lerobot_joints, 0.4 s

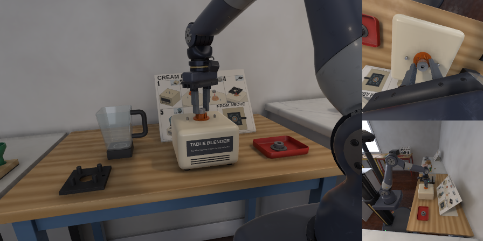R joints -14 32 79 0 69 167, 518 117 170, 0 0 -100, -46 89 0, 35. Torso joints 516. Camera -112 303 335, 94 -17 -29, -20 -98 -5
{"j1.pos": -14.3, "j2.pos": 32.4, "j3.pos": 78.9, "j4.pos": 0.0, "j5.pos": 68.6, "j6.pos": 167.0, "grip.pos": 32, "t1.pos": 515.5}

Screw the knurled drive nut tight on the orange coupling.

{"j1.pos": -14.3, "j2.pos": 32.3, "j3.pos": 79.1, "j4.pos": -0.1, "j5.pos": 68.6, "j6.pos": 131.6, "grip.pos": 32, "t1.pos": 515.5}
